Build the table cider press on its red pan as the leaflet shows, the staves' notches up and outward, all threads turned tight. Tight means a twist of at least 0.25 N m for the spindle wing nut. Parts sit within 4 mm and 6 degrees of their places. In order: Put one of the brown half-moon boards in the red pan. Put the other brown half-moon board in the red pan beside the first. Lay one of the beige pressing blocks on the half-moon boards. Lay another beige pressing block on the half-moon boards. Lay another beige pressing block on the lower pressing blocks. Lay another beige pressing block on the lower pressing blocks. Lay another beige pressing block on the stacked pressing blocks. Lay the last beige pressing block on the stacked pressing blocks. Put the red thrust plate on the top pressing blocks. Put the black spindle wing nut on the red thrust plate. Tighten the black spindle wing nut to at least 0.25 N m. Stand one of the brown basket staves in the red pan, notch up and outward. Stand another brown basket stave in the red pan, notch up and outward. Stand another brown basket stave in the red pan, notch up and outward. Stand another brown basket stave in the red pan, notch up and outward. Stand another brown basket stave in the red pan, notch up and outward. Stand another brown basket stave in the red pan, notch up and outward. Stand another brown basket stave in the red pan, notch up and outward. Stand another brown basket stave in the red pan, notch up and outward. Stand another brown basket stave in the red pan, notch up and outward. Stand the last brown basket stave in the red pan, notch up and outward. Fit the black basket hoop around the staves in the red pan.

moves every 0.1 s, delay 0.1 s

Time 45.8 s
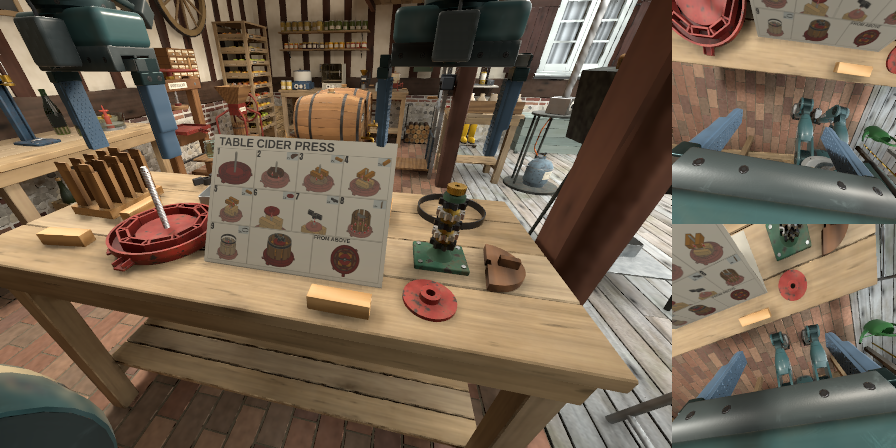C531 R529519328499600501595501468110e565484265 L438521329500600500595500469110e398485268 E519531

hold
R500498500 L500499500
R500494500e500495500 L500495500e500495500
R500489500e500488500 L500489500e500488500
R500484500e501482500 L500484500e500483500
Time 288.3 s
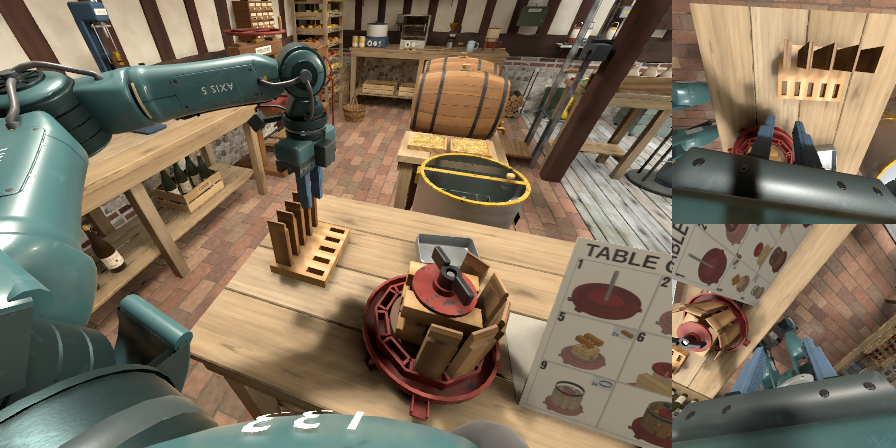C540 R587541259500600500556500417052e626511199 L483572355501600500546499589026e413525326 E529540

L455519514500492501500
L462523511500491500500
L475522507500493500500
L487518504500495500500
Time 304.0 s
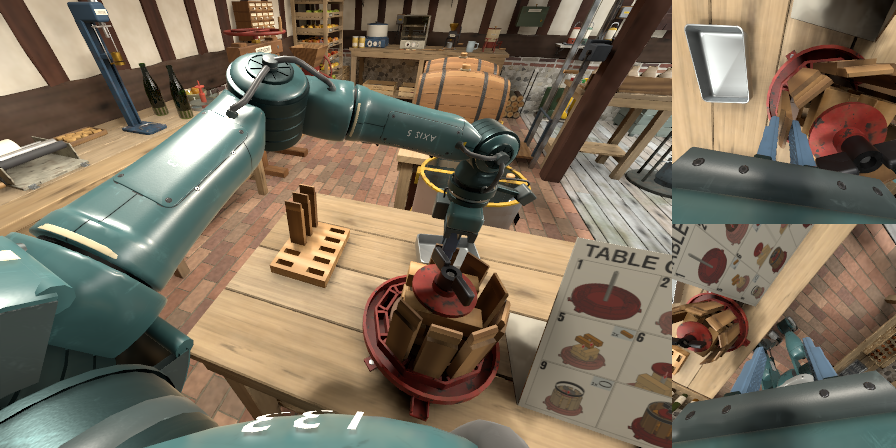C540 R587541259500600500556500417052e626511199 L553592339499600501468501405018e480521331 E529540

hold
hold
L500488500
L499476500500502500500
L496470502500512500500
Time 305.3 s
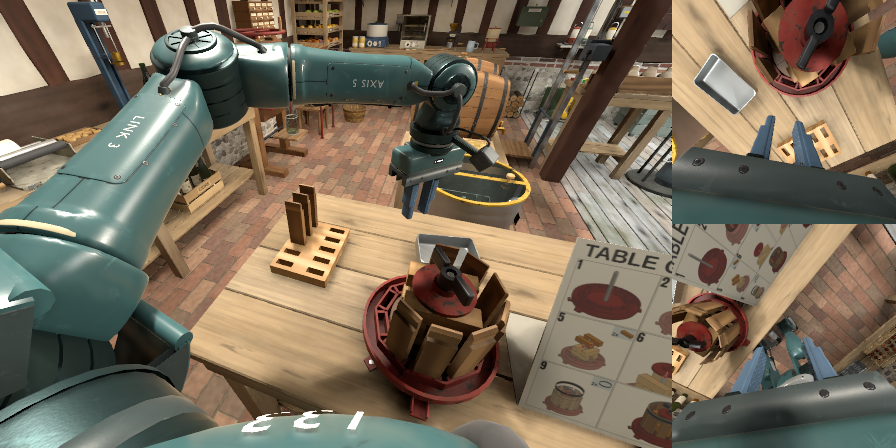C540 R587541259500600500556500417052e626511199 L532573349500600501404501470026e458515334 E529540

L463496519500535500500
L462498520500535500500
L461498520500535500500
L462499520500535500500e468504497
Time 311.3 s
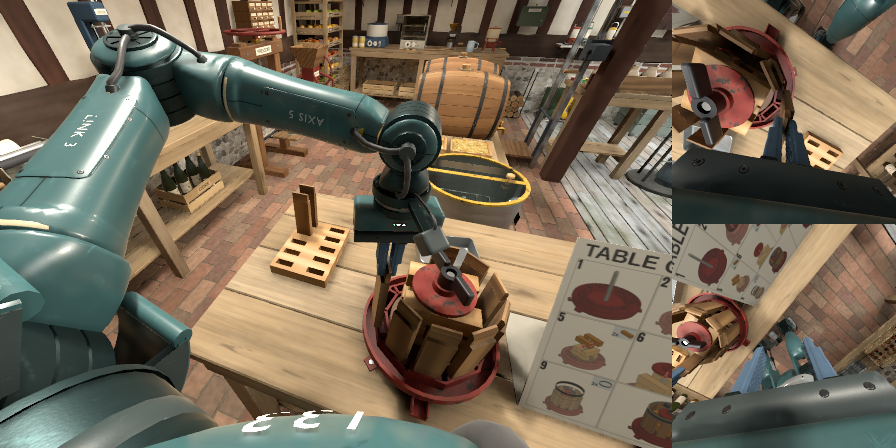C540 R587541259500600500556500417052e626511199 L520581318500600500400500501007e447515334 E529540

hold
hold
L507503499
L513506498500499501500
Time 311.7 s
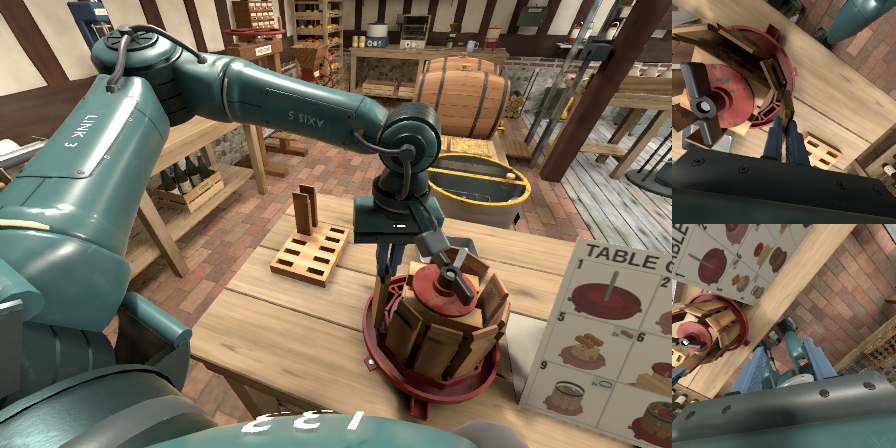C540 R587541259500600500556500417052e626511199 L521581318500600500400500500007e448515334 E529540

L511509498
L505510499501500500500
L501510500
L500508500
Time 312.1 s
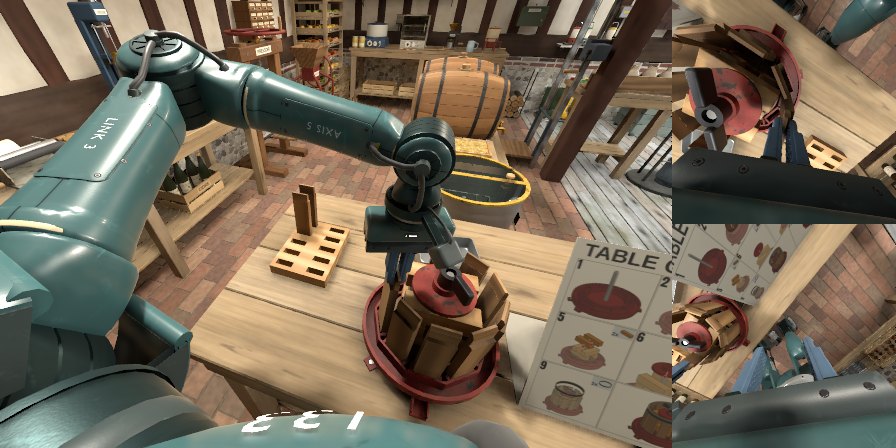C540 R587541259500600500556500417052e626511199 L524585318499600501400499500007e452517335 E529540

L500505500
hold
hold
hold
L500506500e501500500
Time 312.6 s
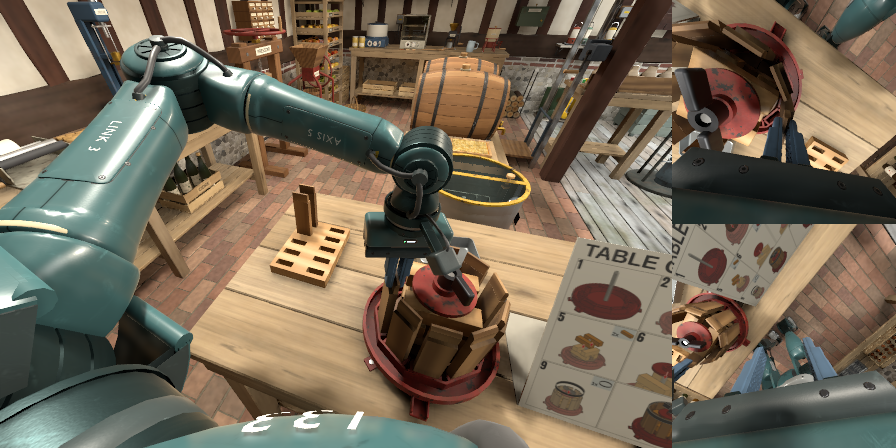C540 R587541259500600500556500417052e626511199 L524587318499600501400499500007e452517335 E529540

L500512500e504502500
L500513500
L500510500500500500511
hold
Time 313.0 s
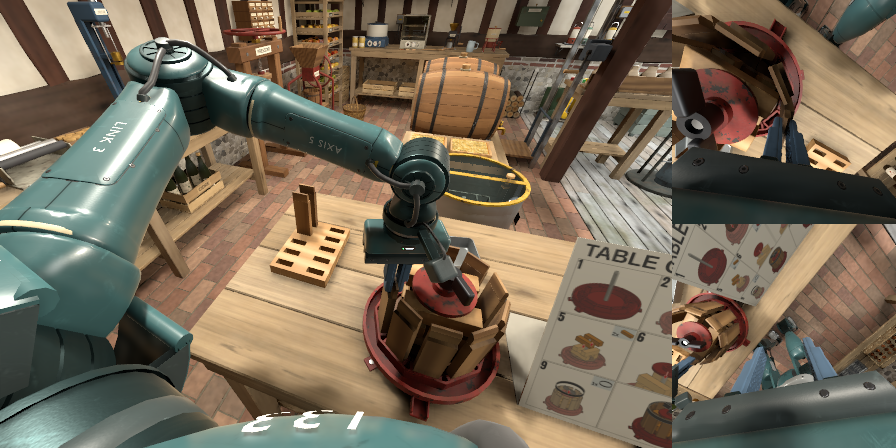C540 R587541259500600500556500417052e626511199 L523591318499600501400499500007e453518335 E529540

L500503500
hold
hold
hold
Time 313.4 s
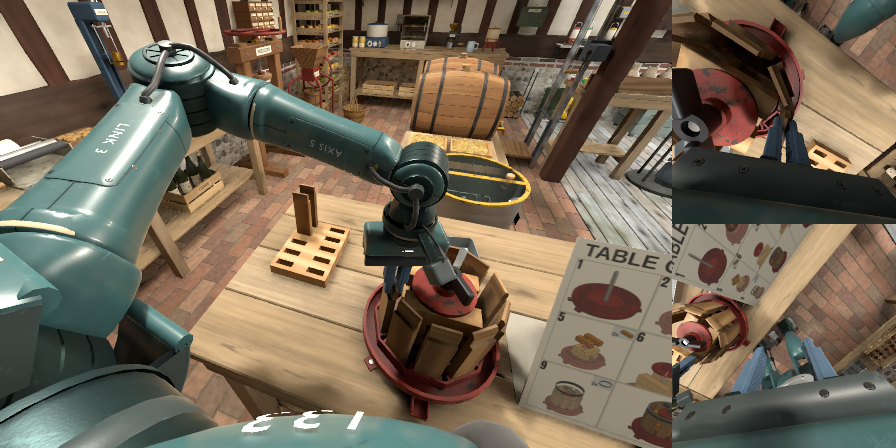C540 R587541259500600500556500417052e626511199 L524592318499600501400499500016e453519335 E529540

hold
hold
L500488500
L499475501500502500500
L494467508500512500500
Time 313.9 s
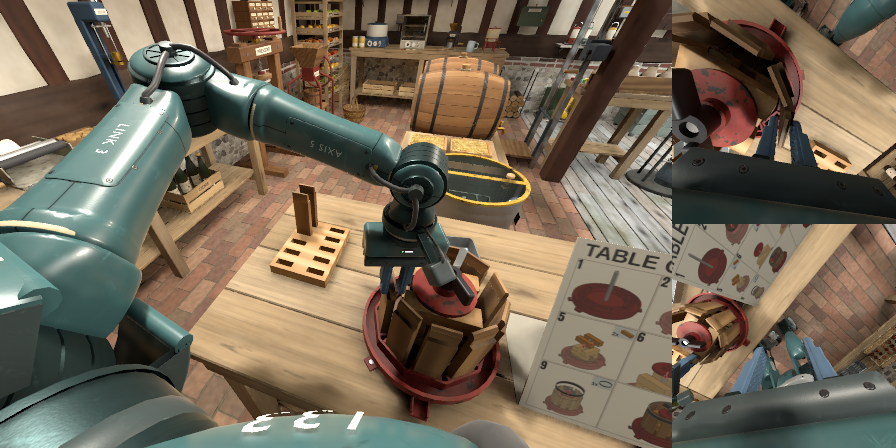C540 R587541259500600500556500417052e625511199 L523588318499600501400499500018e452516335 E529540

L488465518500524500508
L481471530500531500500
L475479539500532500500
L471486543500532500500
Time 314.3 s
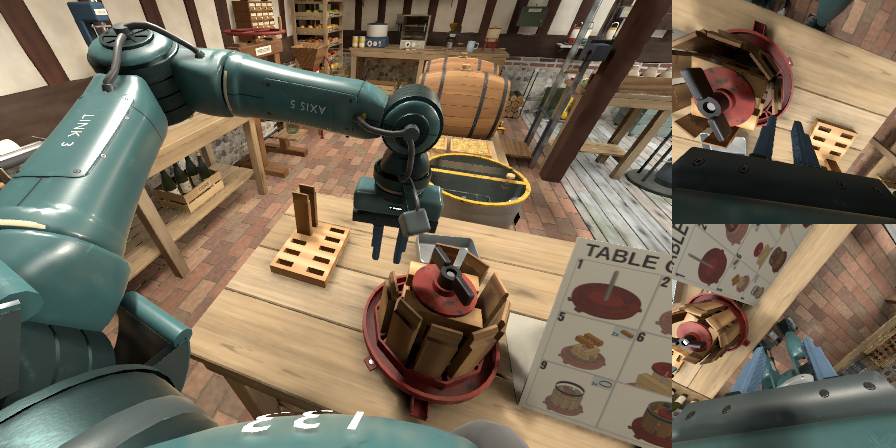C540 R587541259500600500556500417052e626511200 L517575327499600501406499535026e441516334 E529540

L470490545500531499500
L470494545500530500500e472506495
L470497546501529500500
L469499546501529500500
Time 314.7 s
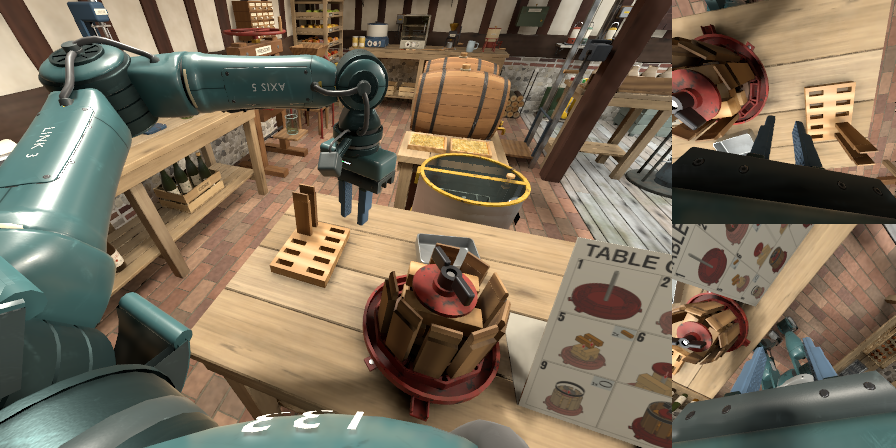C540 R587541259500600500556500417052e626511199 L504571346500600500431500572026e429519332 E529540

L469501546500529500500
L470503546500529500500
L471506545501529500500
L470509545501530500500
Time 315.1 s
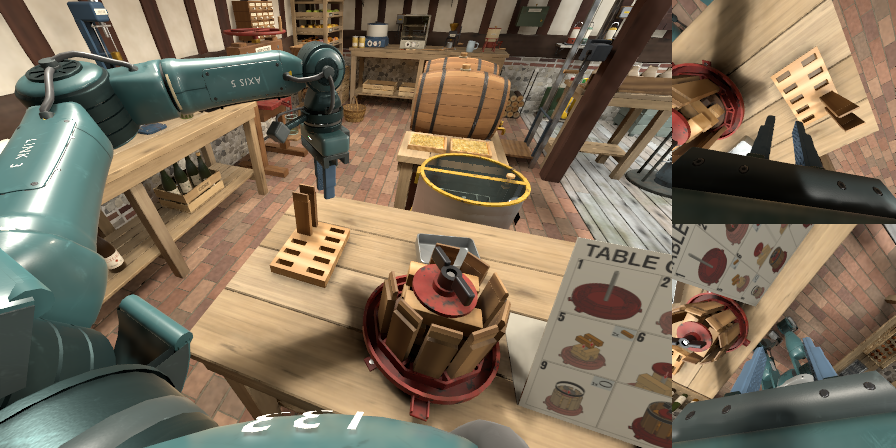C540 R587541259500600500556500417052e626511199 L491572366501600500466501594026e424524331 E529540

L471513544501531500500
L474518540501532500500e502507502
L478522534501532500500
L486521522501526500500
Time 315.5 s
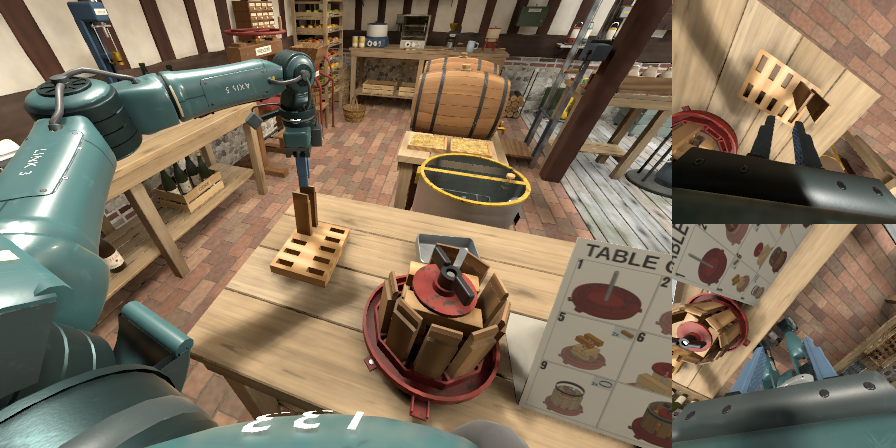C540 R587541259500600500556500417052e626511199 L479578384501600500511500599026e425527332 E529540

L493517510501518500500
L499509503501509500500
L500503501
hold
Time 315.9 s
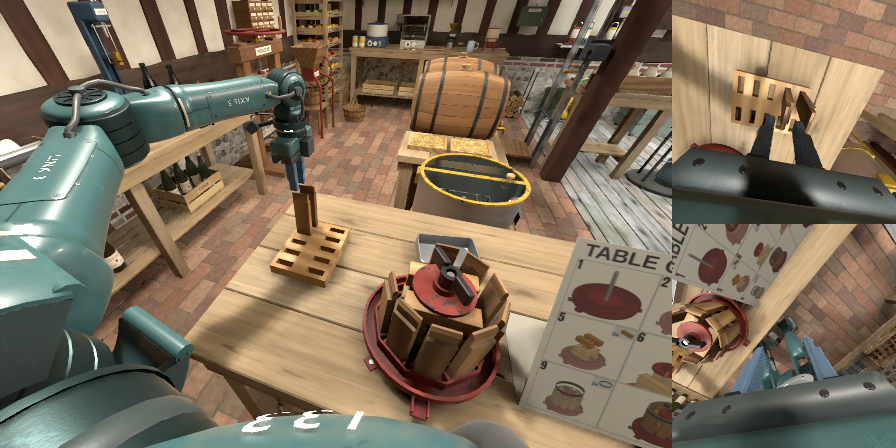C540 R587541259500600500556500417052e626511199 L476584388501600500533500594026e425529332 E529540

hold
hold
hold
L501511501500500501500
L502522501
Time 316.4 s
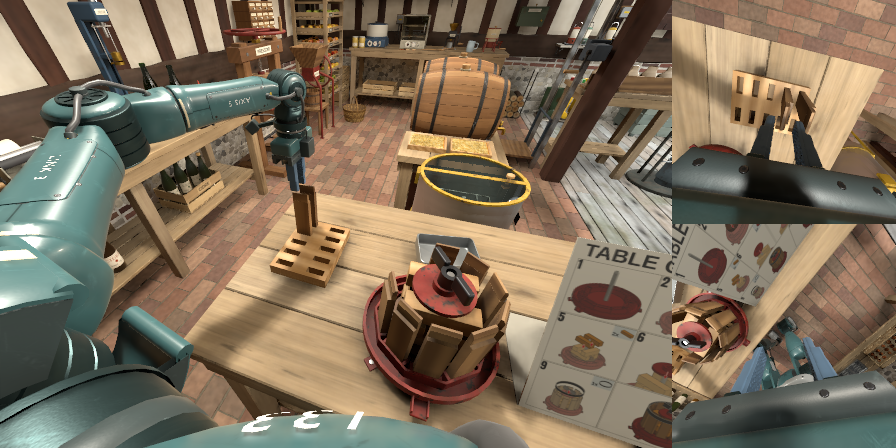C540 R587541259500600500556500417052e626511200 L476585388500600500533500594026e425530333 E529540

L502525501500500501500
L501520500
L500512500
hold
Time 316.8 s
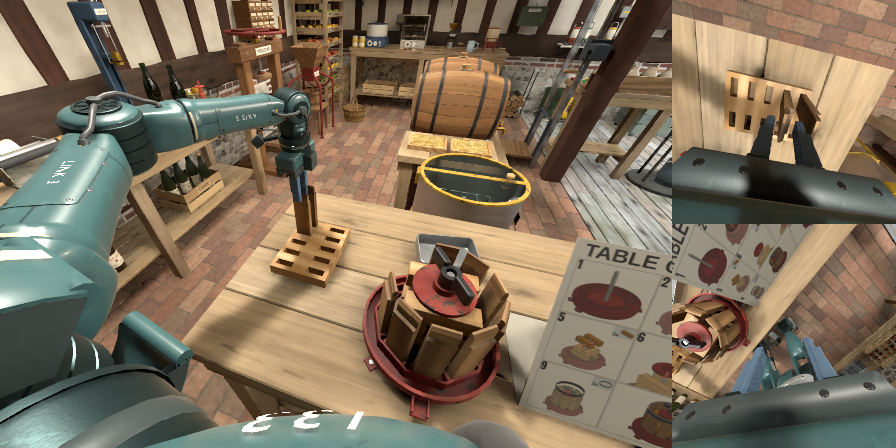C540 R587541259500600500556500417052e626511199 L477594388499600500533500594026e426533333 E529540

hold
L500500500500500500474
hold
hold
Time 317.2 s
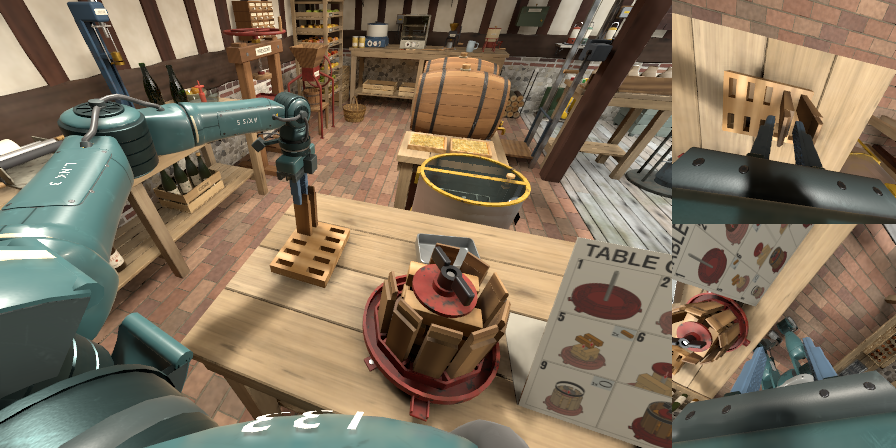C540 R587541259500600500556500417052e626511199 L477595388499600500533500594020e426533333 E529540

hold
hold
hold
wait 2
L499490499
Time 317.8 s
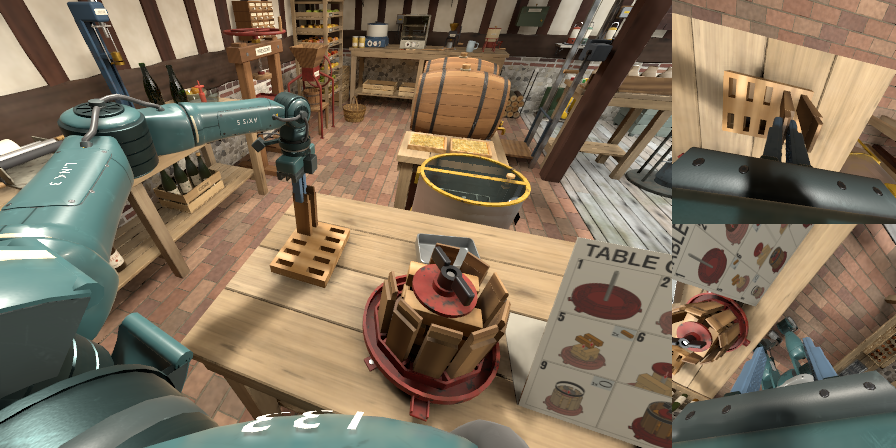C540 R587541259500600500556500417052e626511199 L477595389499600500533500594007e426533333 E529540

L500480499
L503471498500498500500
L507467496500495500500
L517466487500492500500
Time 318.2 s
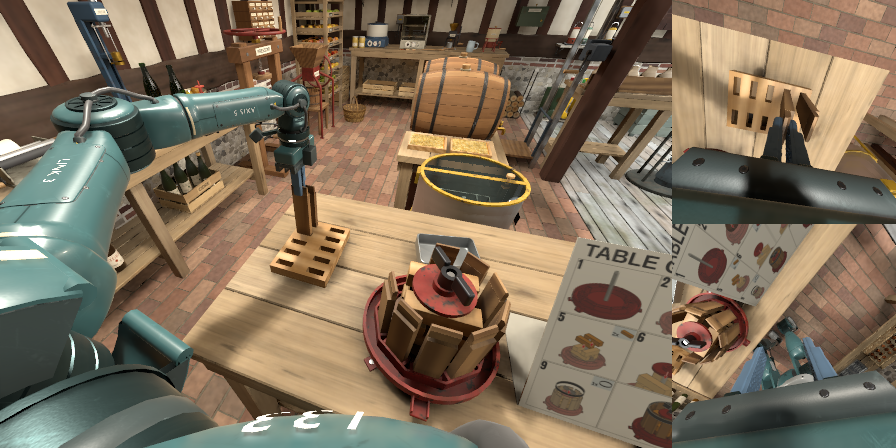C540 R587541259500600500556500417052e626511199 L477586388499600500531500595007e426529333 E529540

L528469478499490500500e507483499
L535476473499489500500
L539482471500489500500
L541487470500489500500
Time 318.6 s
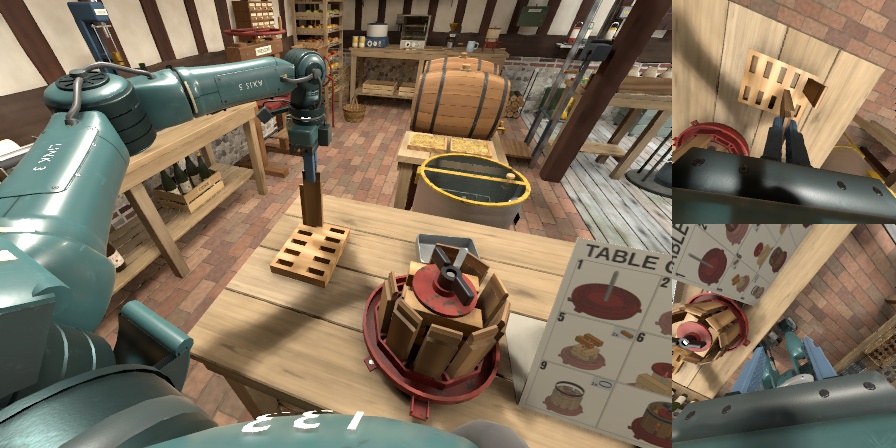C540 R587541259500600500556500417052e626511200 L489574379499600500516500599007e431523334 E529540

L540491469499490500500
L541495468499490500500
L542497468500490499500
L542499468500490499500e526492502
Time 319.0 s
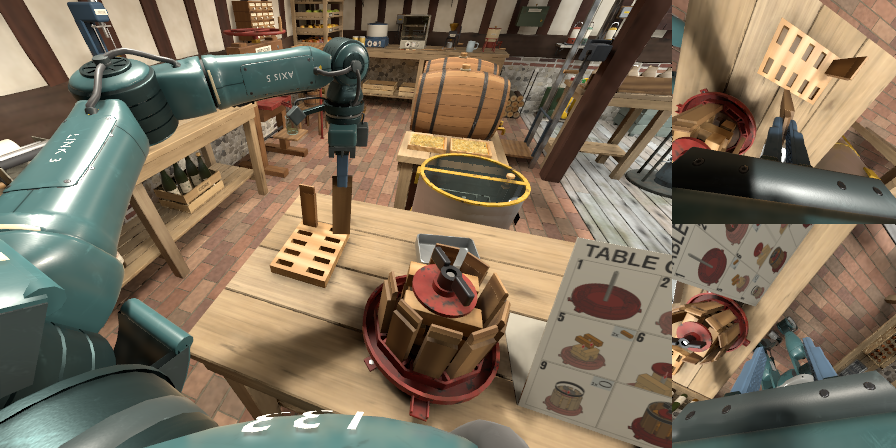C540 R587541259500600500556500417052e626511199 L507570365499600500501500600007e440521335 E529540

L541502469500490500500
L541505469500489500500
L540508469500489500500
L537513471500489499500
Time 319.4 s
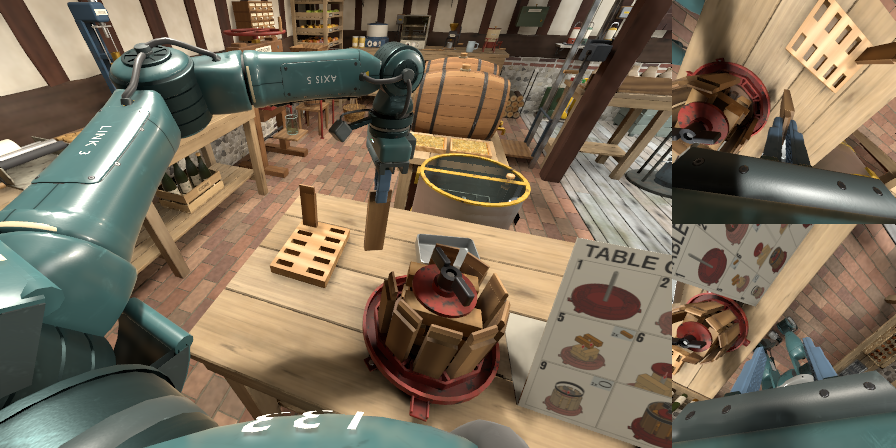C540 R587541259500600500556500417052e626511199 L525572352499600500485500599007e454519335 E529540

L533518475500489499500
L522520484499491500500
L511517492499493500500
L504510497
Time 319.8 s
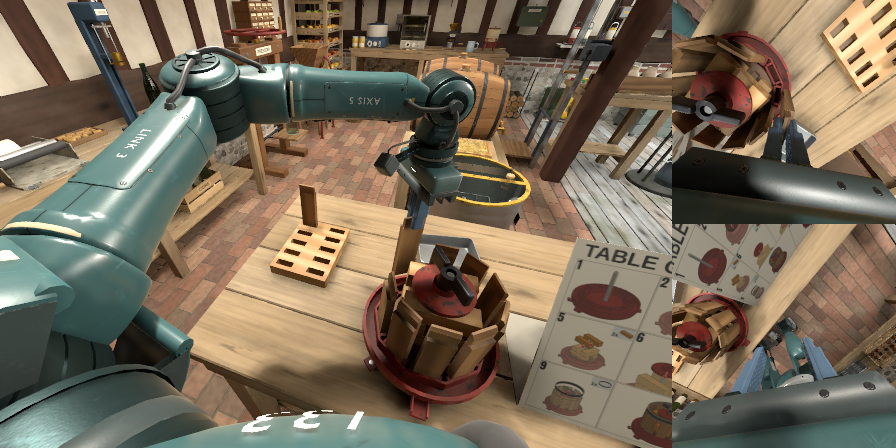C540 R587541259500600500556500417052e625511199 L537579343500600500471500596007e462522336 E529540

hold
hold
hold
hold
L502503494501499500500
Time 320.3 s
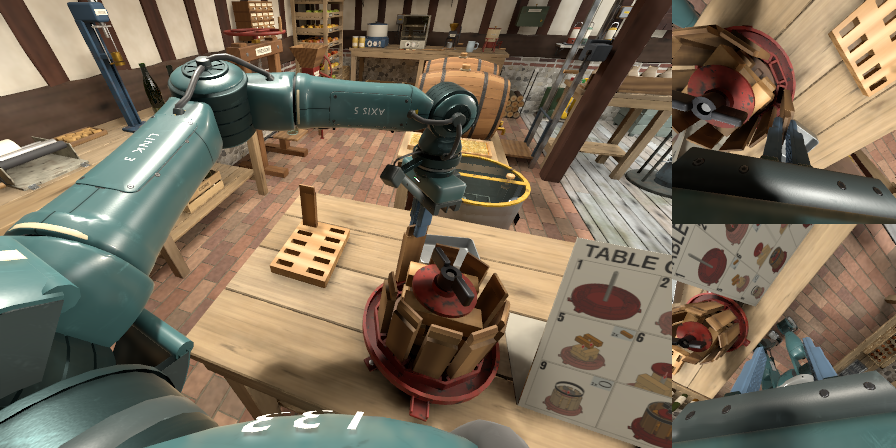C540 R587541259500600500556500417052e626511199 L538581342500600500469500595007e463522336 E529540

L504507488502499500500
L504510490
L501511496
L500510499
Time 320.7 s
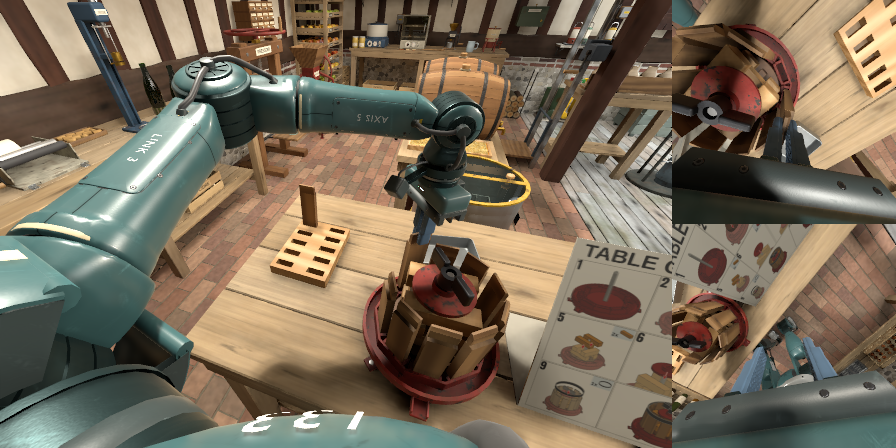C540 R587541259500600500556500417052e626511200 L539584339500600501469499595007e464523336 E529540

L500508500
L500505500
hold
hold
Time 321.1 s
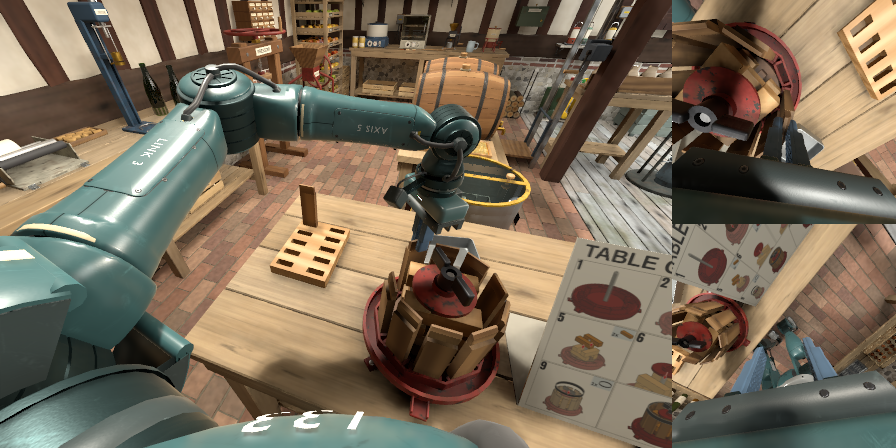C540 R587541259500600500556500417052e626511199 L539587339500600501469499595007e464524336 E529540

hold
L500506500
L500512500
L500513500
L500510500500500500511
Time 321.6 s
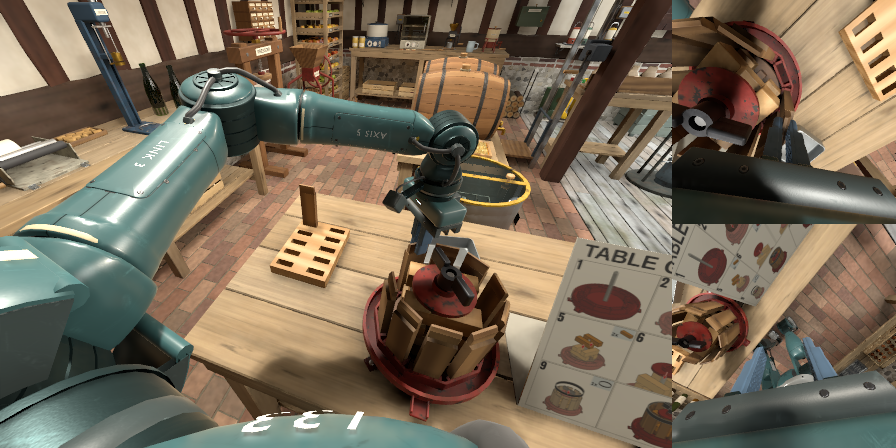C540 R587541259500600500556500417052e626511199 L539590339500600501469499595007e464526336 E529540

L500505500
hold
hold
L500501500
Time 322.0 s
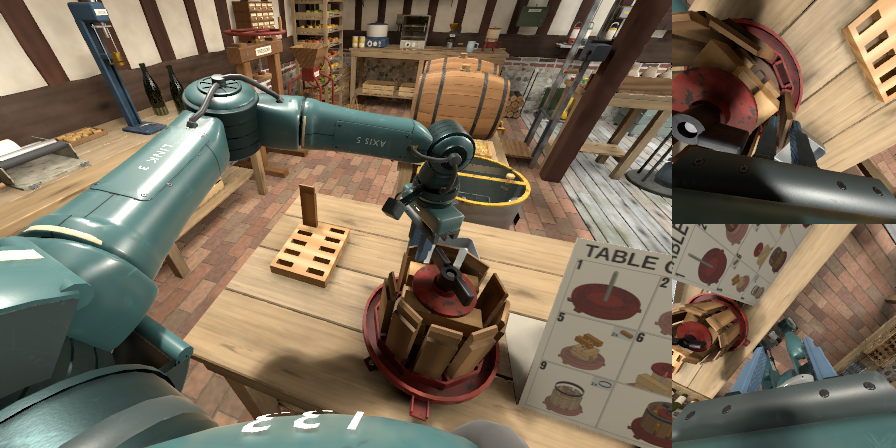C540 R587541259500600500556500417052e626511199 L539592339500600501469499595018e464527336 E529540

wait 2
L500489500e500490498
L499477502500501500500e498484497
L493466508500505500500e490484498
L484463516500509500508
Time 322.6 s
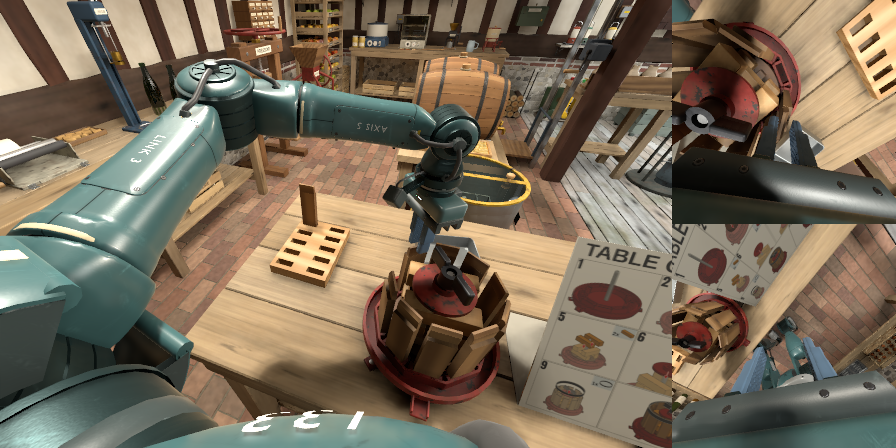C540 R587541259500600500556500417052e625511200 L538583340500600501472499596018e463522336 E529540

L474469526500511500500
L468479533500511500500
L464487536500510500500
L463491537500510500500
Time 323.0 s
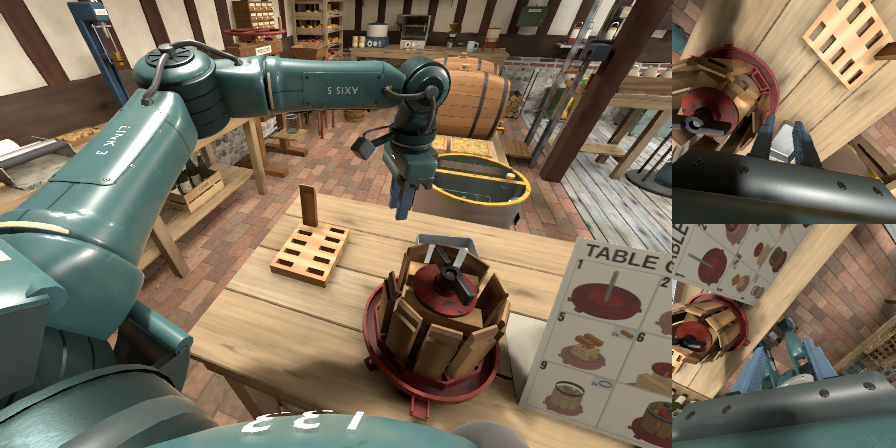C540 R587541259500600500556500417052e626511199 L525573353500600501487499599026e451519336 E529540

L463494538500510500500
L463496538500510500500
L463499538500509500500
L463501537500509500500
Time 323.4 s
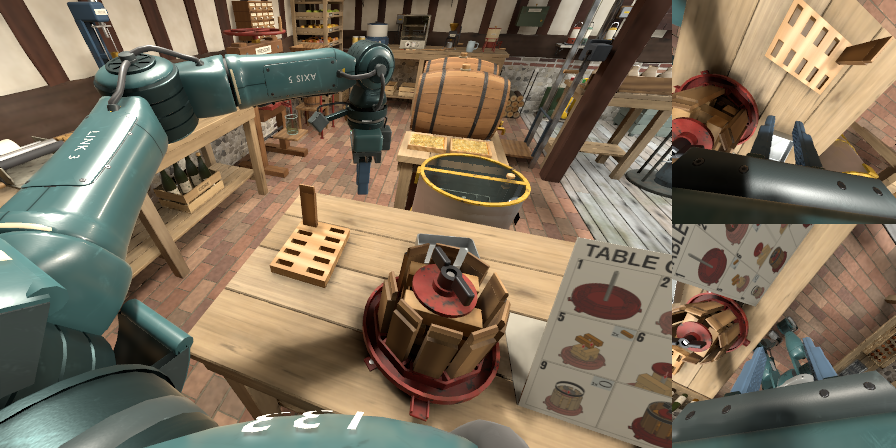C540 R587541259500600500556500417052e626511199 L509571369501600500501500600026e441522335 E529540

L463504537500510500500
L462505538501510501500e490503499
L463508538501510501500e493503499
L464511536500510500500
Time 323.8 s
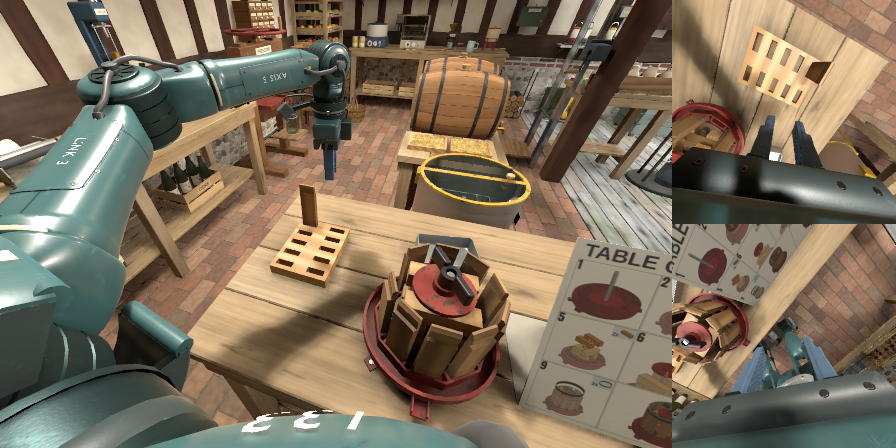C540 R587541259500600500556500417052e626511199 L492573385500600500516500599026e436524335 E529540

L467518533500511500500
L472522529500511500500
L481521520501509500500
L491518510501506500500
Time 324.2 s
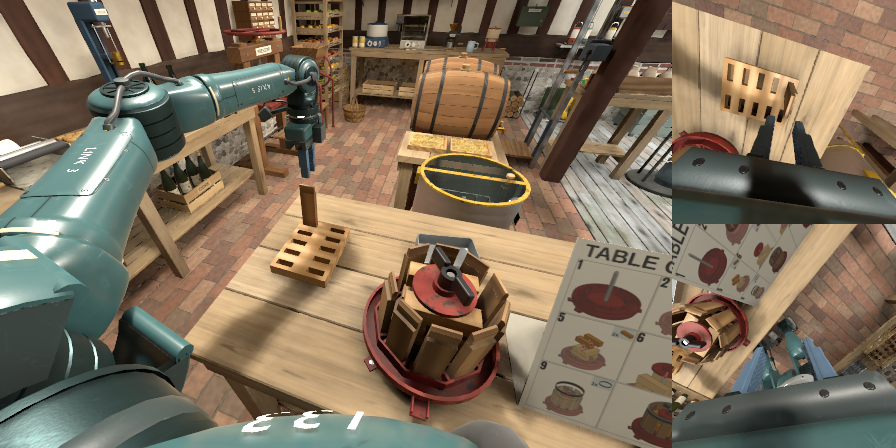C540 R587541259500600500556500417052e626511199 L480582397501600500530500595026e437529336 E529540

L497510504
L499503501500501501500
L500500500
hold
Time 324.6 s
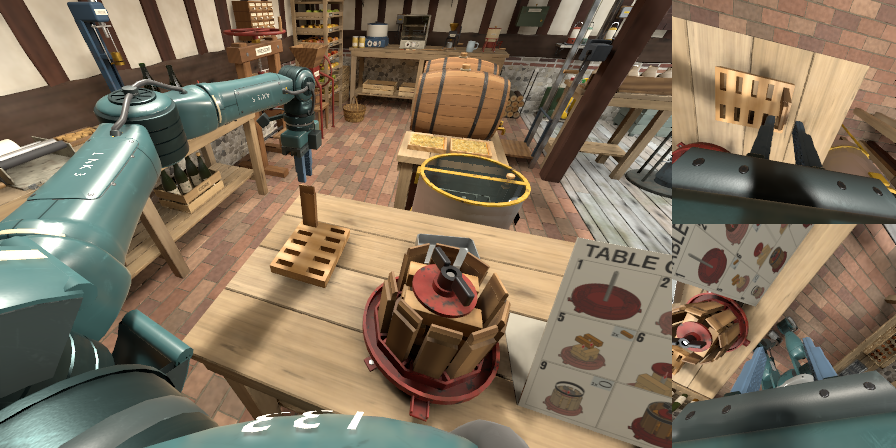C540 R587541259500600500556500417052e626511199 L479584398500600500533500594026e437530336 E529540

hold
L501512499
L501523499500500501500
L500526499
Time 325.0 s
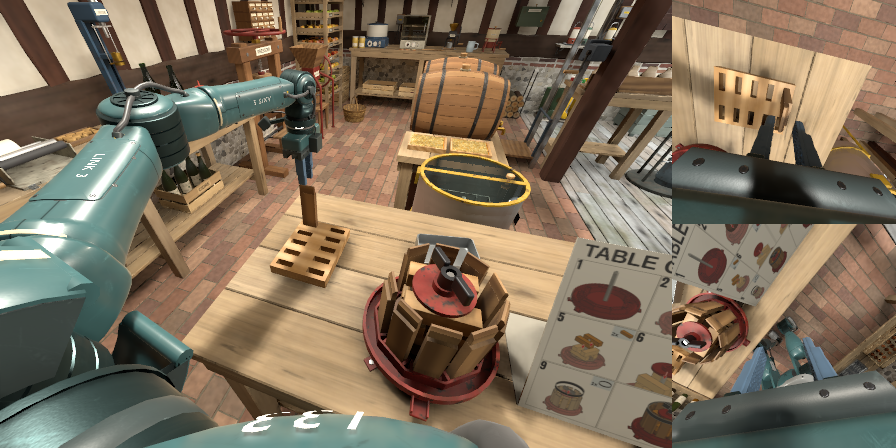C540 R587541259500600500556500417052e626511199 L479589398499600500533500594026e437532336 E529540

L501521500
L500511500
hold
L500500500
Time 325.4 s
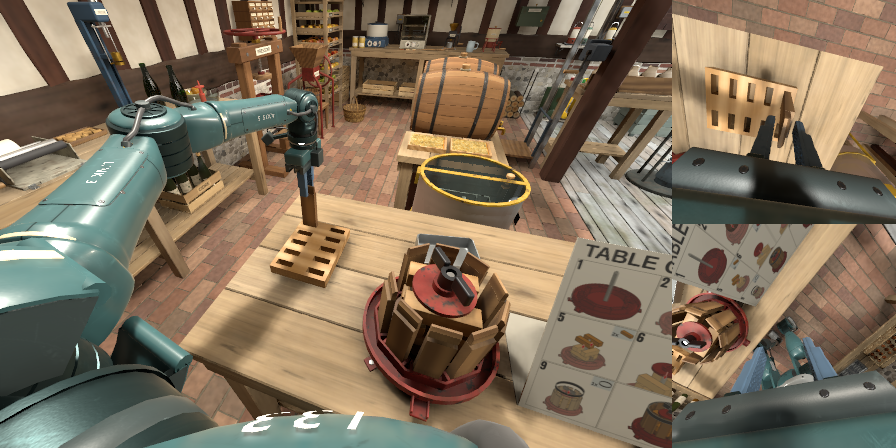C540 R587541259500600500556500417052e626511199 L480595398499600500533501594026e437534336 E529540

L500500500501500500474
hold
hold
hold
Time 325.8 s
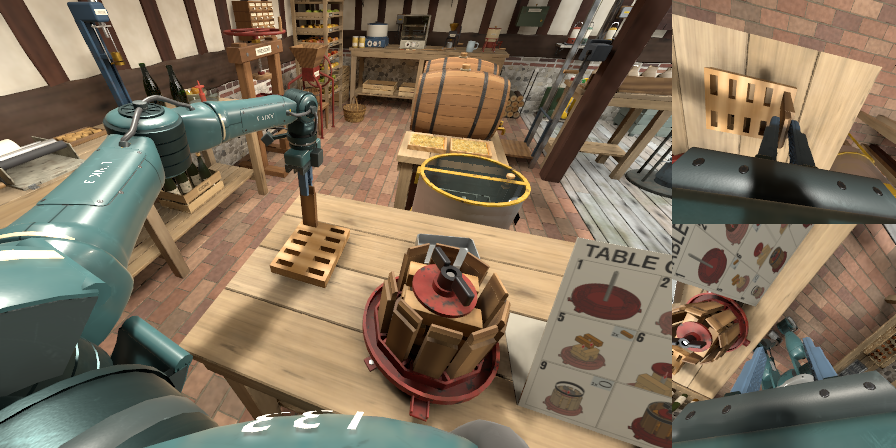C540 R587541259500600500556500417052e626511199 L480595398499600501533500594008e437534336 E529540

hold
hold
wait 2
L500489500
L501478500
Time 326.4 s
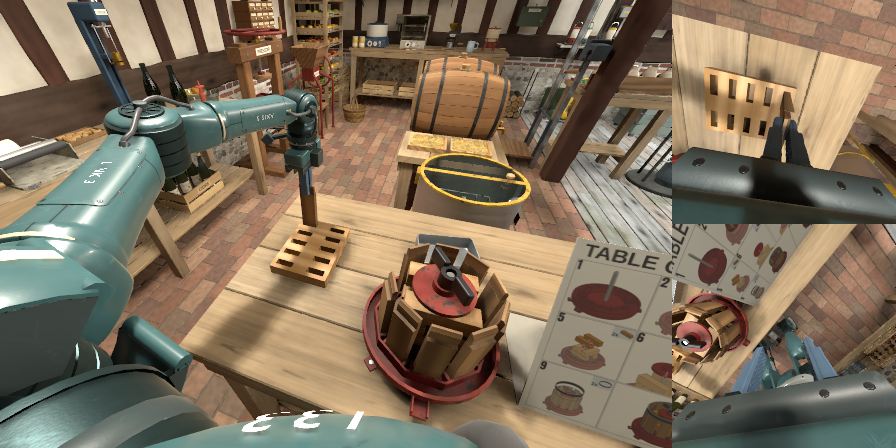C540 R587541259500600500556500417052e626511199 L479594398499600501533500594007e437534336 E529540

L502470498500496500500
L504469494499491500500
L510470485499486500500
L516473476500483500500
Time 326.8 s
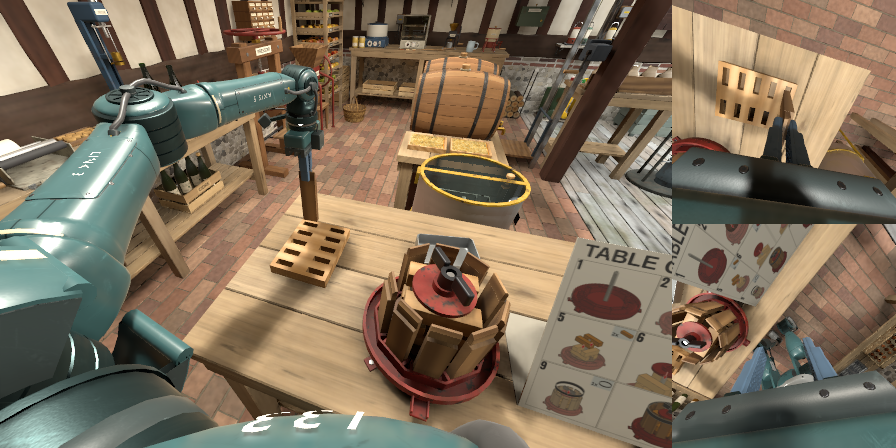C540 R587541259500600500556500417052e626511199 L482581395499600500521500598007e436528336 E529540

L521478469500481500500
L524482465499481500500e495486496
L527487461499481500500
L528490459500480500500
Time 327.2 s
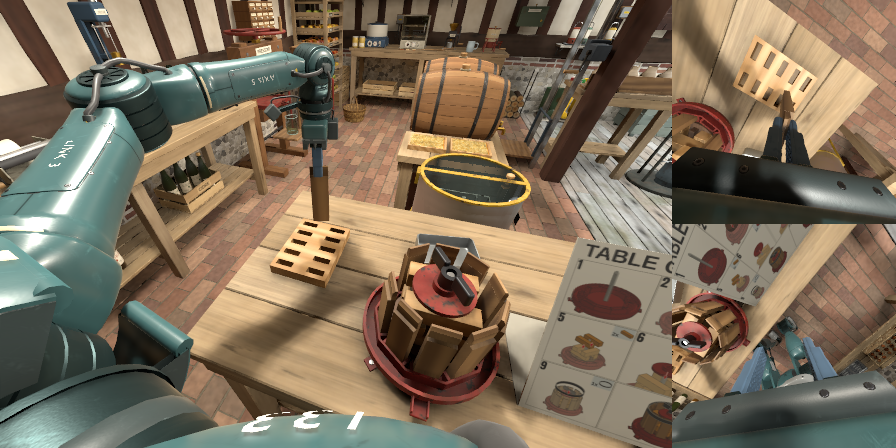C540 R587541259500600500556500417052e626511199 L492573380499600500494500600007e433523334 E529540

L529493457499480499500
L529494457499481499500
L530497457499481500500
L530500457500480500500
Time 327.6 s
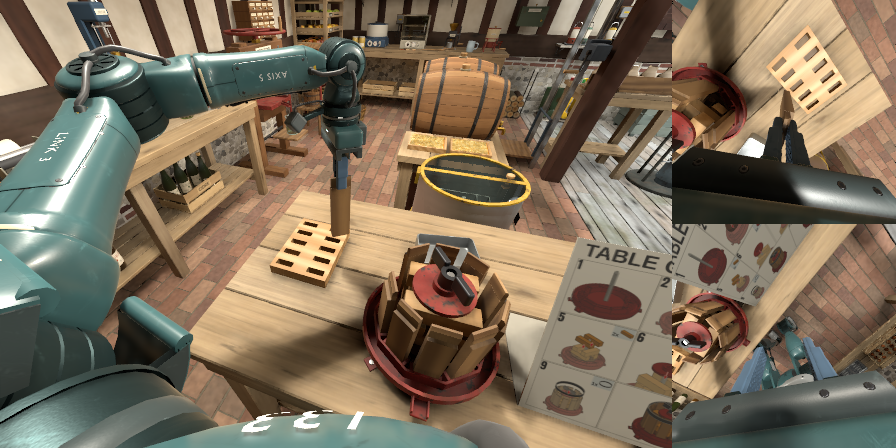C540 R587541259500600500556500417052e626511199 L505570362500600500465500594007e435520334 E529540

L529502459500480500500
L528504460499480500500e517492501
L527507461499480500500
L525511464500481500500
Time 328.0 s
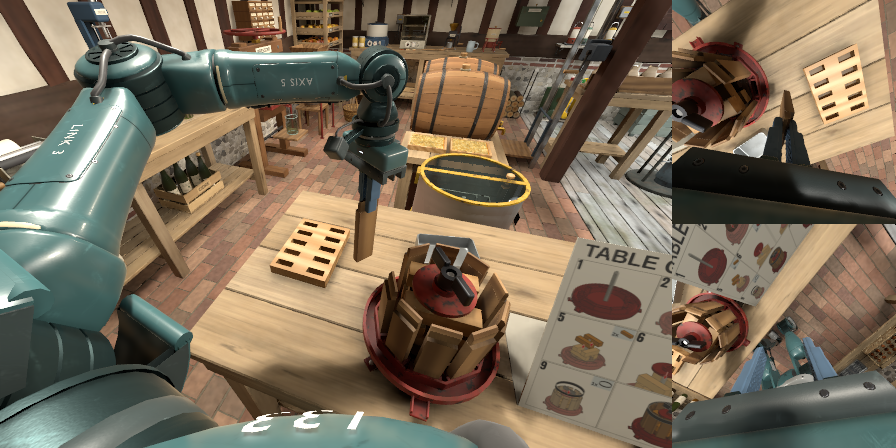C540 R587541259500600500556500417052e626511199 L517572344500600500440500580007e443517334 E529540

L521515470500481500500
L516517476500482499500
L510516485500486499500
L505513493499491500500
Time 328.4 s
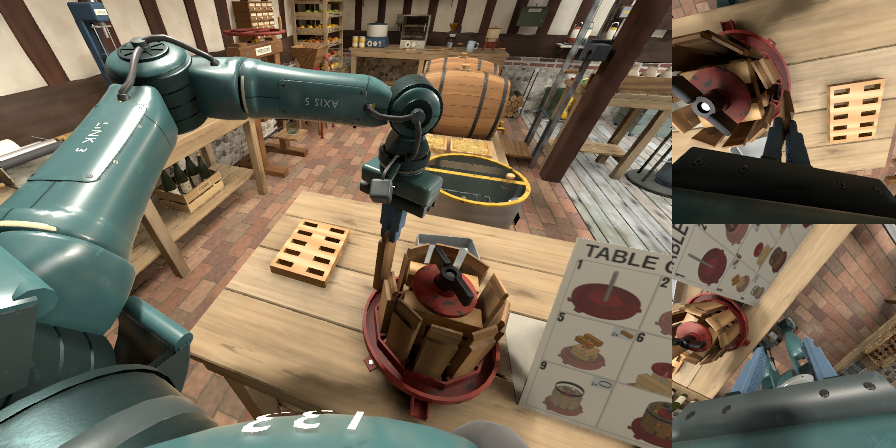C540 R587541259500600500556500417052e626511199 L524579334500600501422500563007e449518335 E529540

L502508498499495500500
hold
hold
hold
hold
